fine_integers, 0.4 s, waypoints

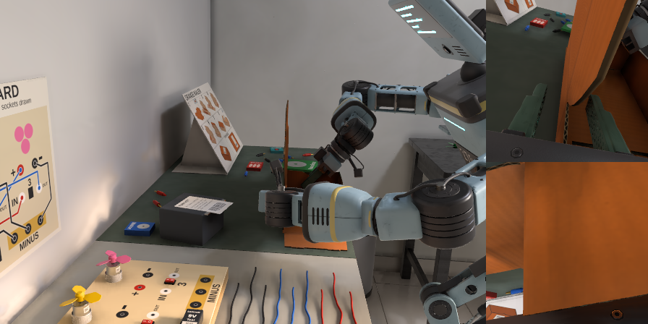R 550 -78 810, 66 1 -75, -1 100 0, 3. L 604 138 842, 0 -97 -23, -100 0 0, 45. Base. Camera 575 1238 1232, 12 -96 -26, -99 -13 1
54995,-7802,80985,-104,24248,62,250,60396,13831,84199,13736,-13774,10951,4521,0,0,0

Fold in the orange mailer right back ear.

55152,-7792,80749,-94,24159,72,0,60438,17074,84049,13704,-13738,10960,4521,10,-10,0
